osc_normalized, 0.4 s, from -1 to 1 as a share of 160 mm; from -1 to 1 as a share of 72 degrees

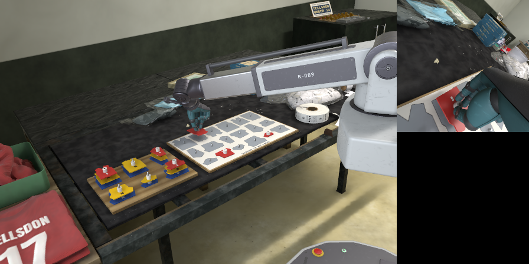R 703 -128 61, 1 1 -100, 1 -100 -1, 7, tips 15 37 122, 23 60 122, 6 58 122, -8 29 66, -17 31 59. Base. Camera 84 985 662, 43 -79 -44, -89 -45 -8

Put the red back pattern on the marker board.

[-0.013, -0.022, -0.027, 0.003, 0.002, -0.028, 1.00, -0.004, -0.022, 0.006, 0.000, 0.000, 0.000, 0.000, 0.000, 0.000, -0.005, -0.001, 0.005, -0.004, 0.000, 0.009, 0.000, 0.000, 0.000]
